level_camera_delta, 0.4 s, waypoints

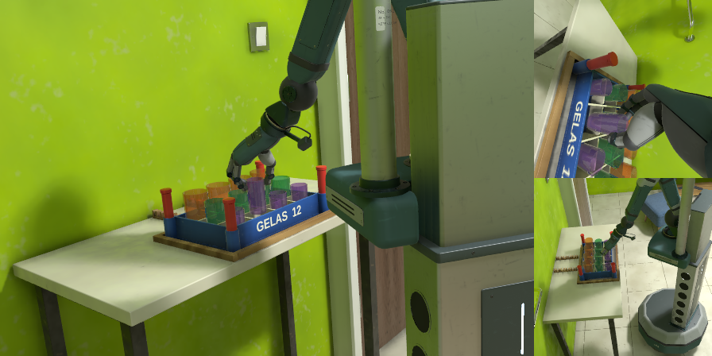R -51 286 1231, 3 85 52, -99 9 -9, 35, tips 15 21 124, 21 71 125, 4 71 125. Base. Camera 411, -2 22 98, 100 8 0

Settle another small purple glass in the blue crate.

R502487501500501500485t502513497i500490498m501496499 B500500500
